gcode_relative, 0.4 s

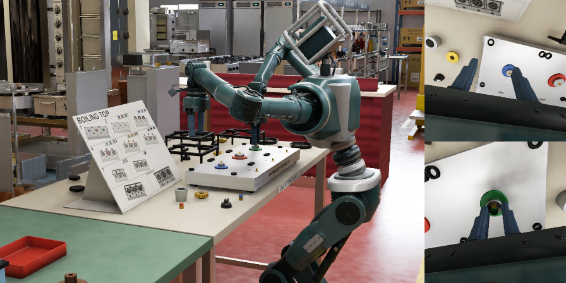R 318 -60 910, -1 0 -100, -2 -100 0, 23. L 384 362 1012, 0 0 -100, 0 -100 0, 60. Base. Camera -498 2233 1362, 40 -90 -18, -92 -40 0

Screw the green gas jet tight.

T1 G91 G1 X0.0 Y0.0 Z0.0 A0.5 B0.0 C45.8 S22.7
